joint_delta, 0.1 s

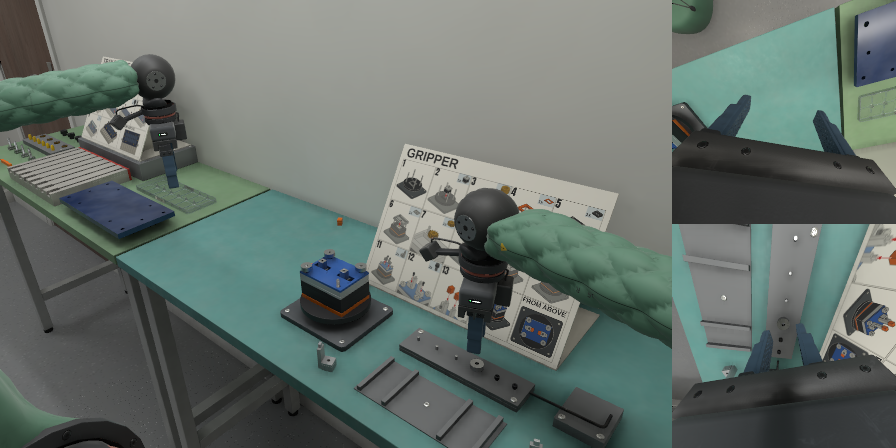R joints 83 55 -87 117 -95 89 -34, 687 -242 929, 0 0 -100, 99 11 0, 34. L joints 104 63 -99 98 97 -93 -11, 785 459 1064, 0 0 -100, 71 71 0, 88. Torso joints 638. Camera 6 -389 1487, 77 44 -46, 47 -88 -5

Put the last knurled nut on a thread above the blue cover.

R491504496500491492478500
